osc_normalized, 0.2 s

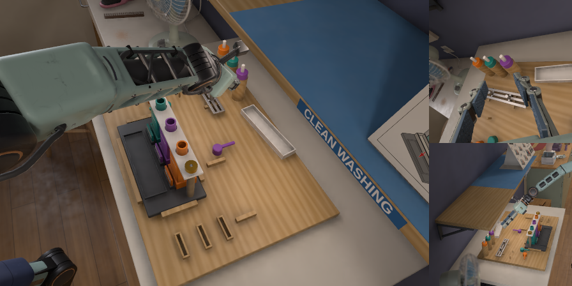R 736 15 163, 71 35 -61, 17 -93 -33, 56. Base. Camera 250 -398 671, 48 41 -78, 72 -69 8

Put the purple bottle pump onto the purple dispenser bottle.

[0.106, -0.054, -0.044, -0.195, -0.301, 0.198, 0.19, 0.000, 0.000, 0.000]
